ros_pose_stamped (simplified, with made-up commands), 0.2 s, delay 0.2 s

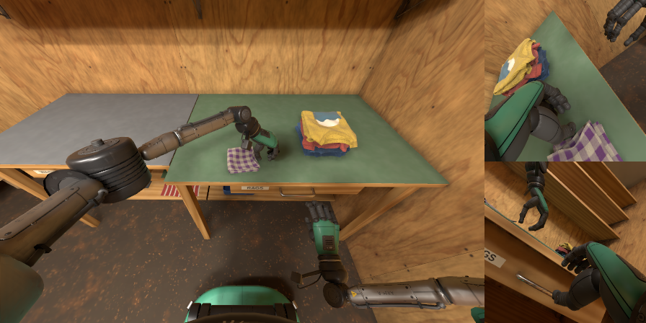R 390 -233 755, 88 0 -48, 48 -1 88, 47, tips 15 16 124, 21 78 125, 4 78 125, -13 78 121, -27 80 109. L 581 -89 835, 10 2 -99, -6 100 1, 24, tips 15 -27 124, 21 -66 125, 4 -66 125, -13 -66 122, -27 -68 109. Base. Head 0 40. Camera 139 -1 1294, 68 0 -74, 0 -100 0
right_pose: {position: {x: 0.3900, y: -0.2332, z: 0.7551}, orientation: {x: 0.611, y: 0.605, z: 0.360, w: 0.361}}
right_gripper: {position: 0.0466}
right_thumb: {thumb_x: 0.0150, thumb_y: 0.0161, thumb_z: 0.1242}
right_index: {index_x: 0.0211, index_y: 0.0775, index_z: 0.1254}
right_middle: {middle_x: 0.0040, middle_y: 0.0779, middle_z: 0.1252}
right_ring: {ring_x: -0.0128, ring_y: 0.0783, ring_z: 0.1214}
right_little: {little_x: -0.0274, little_y: 0.0800, little_z: 0.1094}
left_pose: {position: {x: 0.5812, y: -0.0893, z: 0.8351}, orientation: {x: -0.029, y: 0.998, z: 0.008, w: 0.050}}
left_gripper: {position: 0.0238}
left_thumb: {thumb_x: 0.0152, thumb_y: -0.0274, thumb_z: 0.1240}
left_index: {index_x: 0.0208, index_y: -0.0662, index_z: 0.1249}
left_middle: {middle_x: 0.0043, middle_y: -0.0664, middle_z: 0.1254}
left_ring: {ring_x: -0.0126, ring_y: -0.0661, ring_z: 0.1218}
left_little: {little_x: -0.0274, little_y: -0.0685, little_z: 0.1095}
base: {forward: 0.0000, left: 0.0000, turn_left: 0.000}
head: {pan: 0.001, tilt: 0.701}

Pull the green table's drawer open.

right_pose: {position: {x: 0.3900, y: -0.2328, z: 0.7552}, orientation: {x: 0.611, y: 0.605, z: 0.360, w: 0.361}}
right_gripper: {position: 0.0464}
right_thumb: {thumb_x: 0.0150, thumb_y: 0.0159, thumb_z: 0.1242}
right_index: {index_x: 0.0210, index_y: 0.0768, index_z: 0.1253}
right_ring: {ring_x: -0.0128, ring_y: 0.0775, ring_z: 0.1214}
right_little: {little_x: -0.0273, little_y: 0.0793, little_z: 0.1094}
left_pose: {position: {x: 0.5810, y: -0.0852, z: 0.8569}, orientation: {x: -0.029, y: 0.998, z: 0.008, w: 0.051}}
left_thumb: {thumb_x: 0.0152, thumb_y: -0.0276, thumb_z: 0.1240}
left_index: {index_x: 0.0209, index_y: -0.0662, index_z: 0.1249}
left_middle: {middle_x: 0.0042, middle_y: -0.0667, middle_z: 0.1251}
left_ring: {ring_x: -0.0128, ring_y: -0.0658, ring_z: 0.1212}
base: {forward: -0.0001, left: 0.0000, turn_left: 0.000}
